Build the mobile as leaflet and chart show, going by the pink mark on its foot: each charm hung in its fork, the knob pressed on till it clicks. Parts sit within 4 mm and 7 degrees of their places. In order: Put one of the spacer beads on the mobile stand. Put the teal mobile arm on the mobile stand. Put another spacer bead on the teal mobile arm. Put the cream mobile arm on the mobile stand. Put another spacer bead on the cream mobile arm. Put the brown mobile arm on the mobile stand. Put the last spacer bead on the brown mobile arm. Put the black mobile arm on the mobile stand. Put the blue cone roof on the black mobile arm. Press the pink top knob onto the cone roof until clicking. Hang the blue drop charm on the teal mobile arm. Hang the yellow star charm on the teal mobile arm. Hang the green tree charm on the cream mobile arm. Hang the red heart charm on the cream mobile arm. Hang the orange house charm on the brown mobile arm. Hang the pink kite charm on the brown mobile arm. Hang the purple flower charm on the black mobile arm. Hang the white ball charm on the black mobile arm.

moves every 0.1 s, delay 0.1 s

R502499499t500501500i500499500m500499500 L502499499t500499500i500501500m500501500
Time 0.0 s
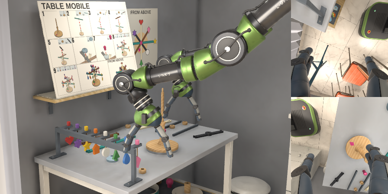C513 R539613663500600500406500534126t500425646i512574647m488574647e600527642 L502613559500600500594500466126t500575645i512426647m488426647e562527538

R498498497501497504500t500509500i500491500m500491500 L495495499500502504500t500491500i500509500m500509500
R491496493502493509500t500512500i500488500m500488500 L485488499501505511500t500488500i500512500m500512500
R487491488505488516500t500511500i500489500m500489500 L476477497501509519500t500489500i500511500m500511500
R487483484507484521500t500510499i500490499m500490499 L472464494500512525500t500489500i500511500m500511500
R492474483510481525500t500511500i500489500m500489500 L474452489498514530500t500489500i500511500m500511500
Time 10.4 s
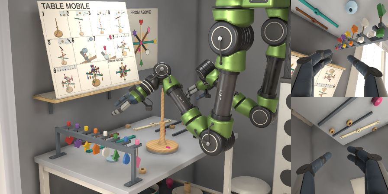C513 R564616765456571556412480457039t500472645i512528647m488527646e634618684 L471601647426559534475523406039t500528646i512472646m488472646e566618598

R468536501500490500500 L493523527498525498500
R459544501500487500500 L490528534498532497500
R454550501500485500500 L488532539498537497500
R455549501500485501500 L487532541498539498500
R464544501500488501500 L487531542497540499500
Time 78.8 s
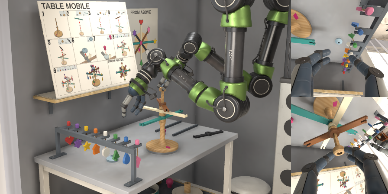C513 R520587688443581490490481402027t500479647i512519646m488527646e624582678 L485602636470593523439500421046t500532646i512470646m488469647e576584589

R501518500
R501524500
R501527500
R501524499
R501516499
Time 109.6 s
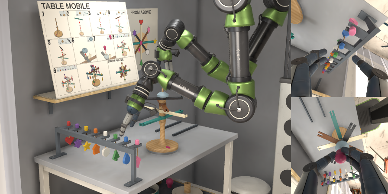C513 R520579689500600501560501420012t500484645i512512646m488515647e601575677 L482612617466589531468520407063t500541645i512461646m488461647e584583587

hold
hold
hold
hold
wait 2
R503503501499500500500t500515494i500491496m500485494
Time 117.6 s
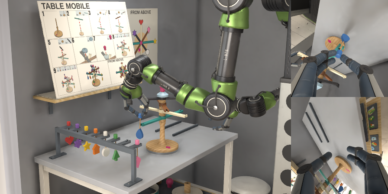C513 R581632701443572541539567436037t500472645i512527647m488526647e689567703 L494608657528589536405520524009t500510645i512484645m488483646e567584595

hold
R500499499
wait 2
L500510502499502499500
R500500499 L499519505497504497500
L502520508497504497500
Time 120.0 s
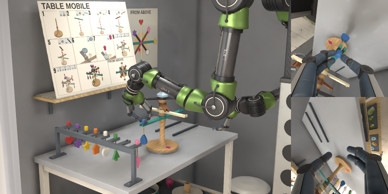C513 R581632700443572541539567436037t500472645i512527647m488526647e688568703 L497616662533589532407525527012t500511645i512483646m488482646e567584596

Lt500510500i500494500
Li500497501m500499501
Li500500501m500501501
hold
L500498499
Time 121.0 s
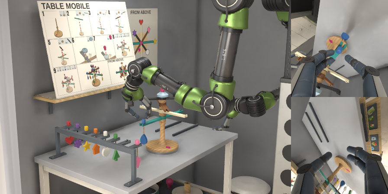C513 R581632700443572541539567436037t500472645i512527647m488526647e688568703 L496611662532589532406524525026t500522645i512479647m488479647e565583597

L443495490489475507500
L435500490485470508500
L432501490483469508500
L431502491482468507500
L431502491482469506500
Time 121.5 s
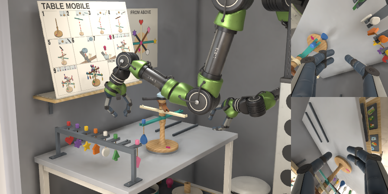C513 R581632700443572541539567436037t500472645i512527647m488526647e688568703 L471608657513596524402516486026t500522645i512479647m488479647e551580605

L433503491483471504500
L438503492485474503500
L451506493489480503500
L468508495492487502500
L485507497
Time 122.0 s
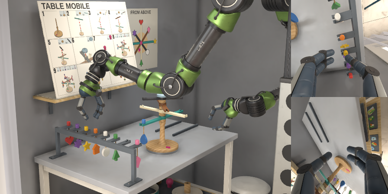C513 R581632701443572541539567436037t500472645i512527647m488526647e688568703 L442610654502600503417503445026t500522645i512479647m488479647e529568618

L495503499
hold
L501499500500500501500
hold
L500500499
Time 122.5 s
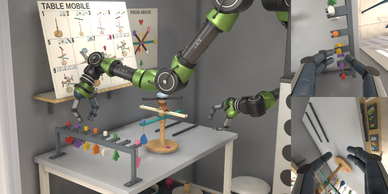C513 R581632700443572541539567436037t500472645i512527647m488526647e688568703 L438612653500600500420500441026t500522645i512479647m488479647e526566620

hold
hold
hold
L501509499m500501500
L501518499
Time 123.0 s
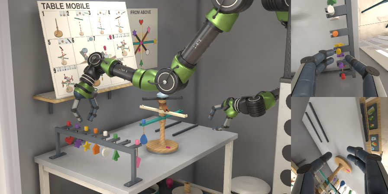C513 R581632700443572541539567436037t500472645i512527647m488526647e688568703 L438612653500600500420500441026t500522645i512479647m488479647e526566620

L501524499
L500521499
L501514499
Lm500499500
L501501499
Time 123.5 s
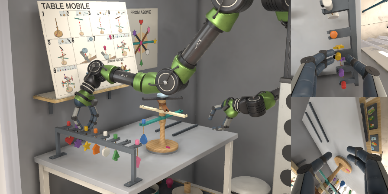C513 R581632700443572541539567436037t500472645i512527647m488526647e688568703 L438621653500600500420500441025t500522645i512479647m488480647e526566619

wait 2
Lt500496500i500505500m500505500
hold
Lt500496500i500505500m500505500
Lt500496500i500505500m500505500
Lt500496500i500505500m500505500
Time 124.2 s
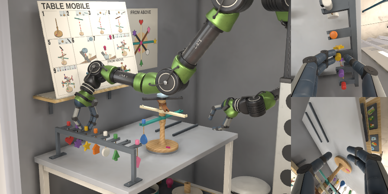C513 R581632700443572541539567436037t500472645i512527647m488526647e688568703 L438621653500600500420500441018t500518645i512483647m488484647e526566619

Lt500496500i500505500m500505500
Lt500496501i500505500m500506500
Lt500496501i500505500m500506500
Lt500501500i500505500m500501499
Lt500497498i500502499m500503498
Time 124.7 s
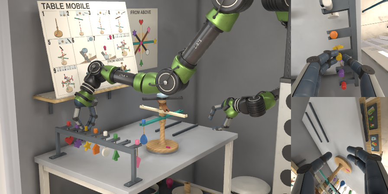C513 R581632700443572541539567436037t500472645i512527647m488526647e688568703 L438621653500600500420500441008t500514646i512489647m488489648e526566619

Lt500493497i500504498m500506497
Lt500492497i500503498
L502498501m500505498
L505495504t500495498m500506498
L509494509
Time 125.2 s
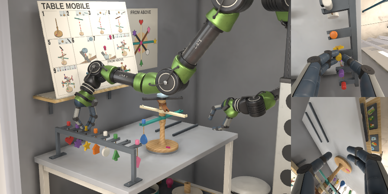C513 R581632700443572541539567436037t500472645i512527647m488526647e688568703 L438621653500600500420500441006t500513645i512490647m488489647e526566620

L513495514
L518492519502502501500
L525485524505507504500
L533477530508513506500
L540469536510518508500
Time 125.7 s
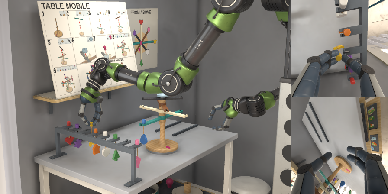C513 R581632701443572541539567436037t500472645i512527647m488526647e688568703 L444618660498600502418500443006t500513645i512490647m488489647e531568621

L544465542512522509500t500494498i500504498
L546465545512524509500t500493497i500505497m500507497
L546467547512525507500t500492497m500508497
L546468548511525506500i500505498
L546470549510525505500t500493497
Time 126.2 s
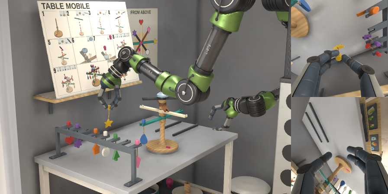C513 R581632700443572541539567436037t500472645i512527647m488526647e688568703 L463603679489597521404495472005t500512645i512491646m488489647e546576617

L547472549509526504500
L548475550507527503500
L549478550506527502500
L551482549503527502500
L554487548501528502500
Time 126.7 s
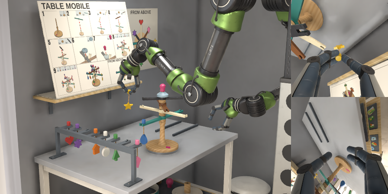C513 R581632700443572541539567436037t500472645i512527647m488526647e688568703 L484591702495593536401490511005t500512645i512491646m488489647e552578618

L558492545498528502500
L561498541496528502500
L564505535493527503500
L567511528490526504500
L569518520488523505500
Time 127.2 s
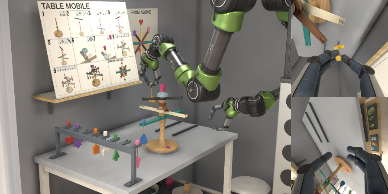C513 R581632701443572541539567436037t500472645i512527647m488526647e688568703 L513589723506595530417488555005t500512645i512491646m488489647e558576627

L569524511486521506500t500496499i500503499m500506498
L566530501485517506500
L561535492484514506500
L546536486487510505500t500495498
L526532483491506503500
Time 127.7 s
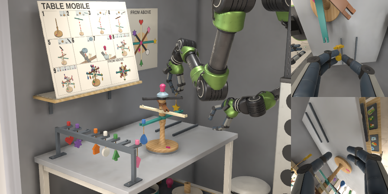C513 R581632701443572540539567436037t500472645i512527647m488526647e688568703 L540600726503600508435496576006t500513645i512491646m488489647e566576629

L509524485496503501500
hold
hold
L500500498500500500500
hold
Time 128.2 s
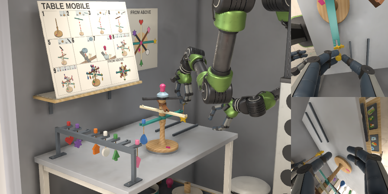C513 R581632700443572540539567436037t500472645i512527647m488526647e688568703 L546610721501600500440500580006t500513645i512491646m488489647e569578624

hold
hold
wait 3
L499499498
hold
hold
